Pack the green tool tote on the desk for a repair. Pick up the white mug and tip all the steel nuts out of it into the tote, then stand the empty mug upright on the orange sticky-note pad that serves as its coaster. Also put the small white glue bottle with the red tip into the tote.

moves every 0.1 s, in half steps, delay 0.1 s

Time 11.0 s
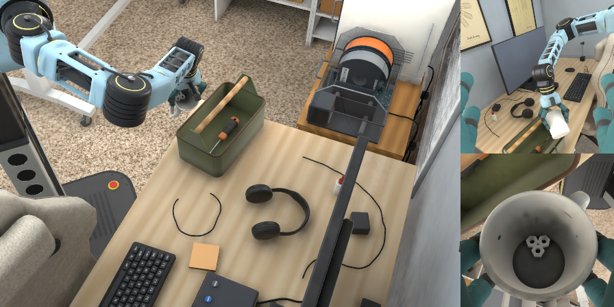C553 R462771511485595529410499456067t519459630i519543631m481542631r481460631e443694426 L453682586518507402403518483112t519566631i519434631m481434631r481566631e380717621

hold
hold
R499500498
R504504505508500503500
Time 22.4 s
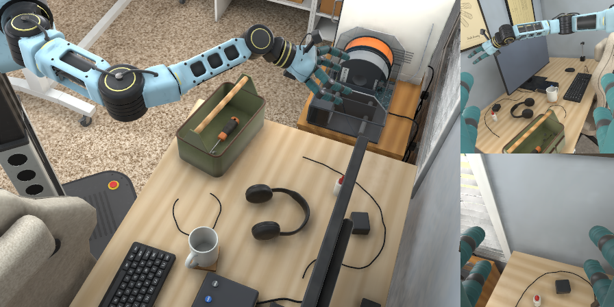C553 R562703456591540491490500401094t519445631i519555631m481555631r481445631e442687424 L453682586518507402403518483112t519566631i519434631m481434631r481566631e380717621

R575456499e547478598 Le496496506
R550472497
R524486496
hold
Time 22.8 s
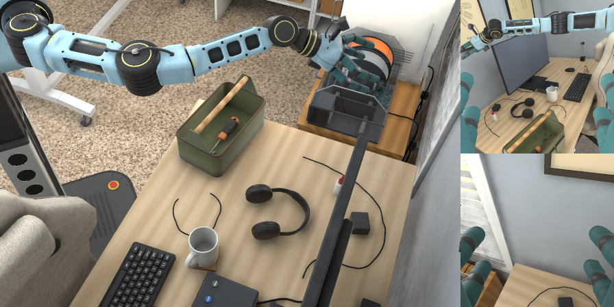C553 R574696457592539492491500400094t519445631i519555631m481555631r481445631e450684439 L453682586518507402403518483112t519566631i519434631m481434631r481566631e380717621

hold
hold
hold
hold
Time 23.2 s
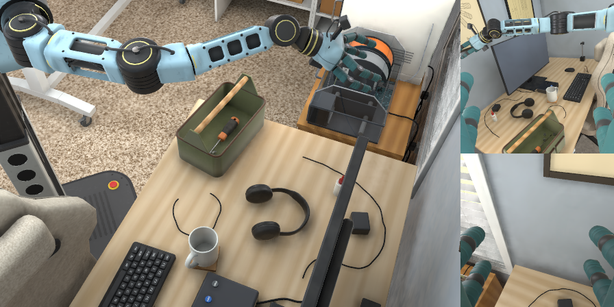C553 R574695456592539492491500400094t519445631i519555631m481555631r481445631e450683440 L453682586518507402403518483112t519566631i519434631m481434631r481566631e380717621

R501504497 L498502496
R500508496e502504506 L498506494e496506502
R500516496e502510506 L498514494e497514503
R500524496e502518506 L498522494e497522503
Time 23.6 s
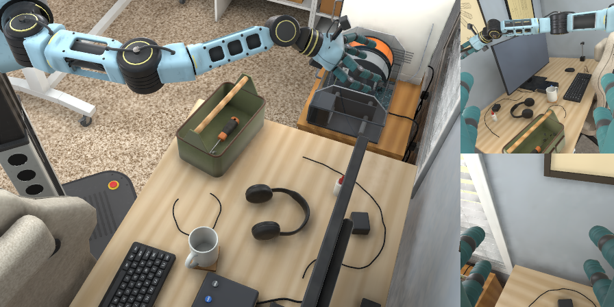C553 R575696456592538492491500400094t519445631i519555631m481555631r481445631e450684440 L453683586518507402403518483112t519566631i519434631m481434631r481566631e380717621

R500530496e502526506 L498530496e497528503
R500538496e502534506 L498538496e497534503
R500546496e502542506 L498546496e497542503
R500554496e502548506 L498552496e495548504
